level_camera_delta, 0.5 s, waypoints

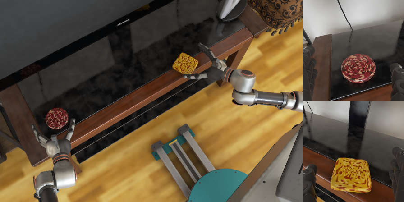R 189 1165 643, -80 29 53, 50 -19 85, 126, tips 0 -75 145, 23 74 147, 0 74 147, -23 74 147. L -392 1164 349, -36 29 89, 93 20 31, 126, tips 0 76 145, 23 -74 147, 0 -74 147, -23 -74 147. Base. Camera 1891, 0 93 37, 100 0 0

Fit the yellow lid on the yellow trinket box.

R481521513500500500481t500513500i500487500m500487500r500487500 L491521533500500500481t500487500i500513500m500513500r500513500 B500500500
